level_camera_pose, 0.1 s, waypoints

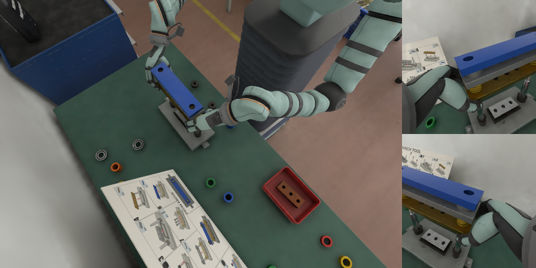R -149 574 411, 32 82 -47, -78 -5 -63, 39, tips 12 14 104, 20 69 105, 5 62 106. L -41 574 270, -40 82 41, 79 8 60, 40, tips 13 -13 105, 20 -68 106, 5 -64 105. Base. Camera 1560, -4 93 36, 100 5 0
R463643353532582453422495437039t500500500i500500500m500500500 L490643317460582541579508560040t500500500i500500500m500500500 B500500500

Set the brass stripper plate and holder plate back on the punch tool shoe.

R463644353531583453422494438025t501511499i500496500m500495498 L490644318460582540579509560026t502488498i499506500m500505499
